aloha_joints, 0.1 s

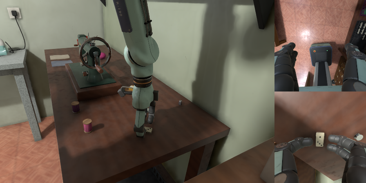R joints 74 27 -12 116 -4 16 -36, 104 -705 14, -4 -7 -100, 63 -78 3, 41, tips 0 -32 159, 15 32 160, -15 31 160. L joints -33 44 -9 92 -32 63 109, 577 -11 213, 0 0 -100, 0 -100 0, 152, tips 0 92 177, 15 -91 178, -15 -91 178. Torso joints 539. Camera -286 -374 426, 71 -53 -46, -59 -81 3
[-0.576, 0.771, -0.153, 1.605, -0.555, 1.106, 1.898, 1.00, 0.000, 0.092, 0.177, 0.015, -0.091, 0.178, -0.015, -0.091, 0.178, 1.284, 0.469, -0.206, 2.019, -0.065, 0.284, -0.627, 0.27, 0.000, -0.032, 0.159, 0.015, 0.032, 0.160, -0.015, 0.031, 0.160, 0.539]

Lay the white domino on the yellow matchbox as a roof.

[-0.576, 0.771, -0.153, 1.605, -0.555, 1.106, 1.898, 1.00, 0.000, 0.092, 0.177, 0.015, -0.091, 0.178, -0.015, -0.091, 0.178, 1.292, 0.488, -0.199, 2.015, -0.057, 0.265, -0.625, 0.21, 0.000, -0.028, 0.159, 0.015, 0.027, 0.160, -0.015, 0.027, 0.160, 0.539]
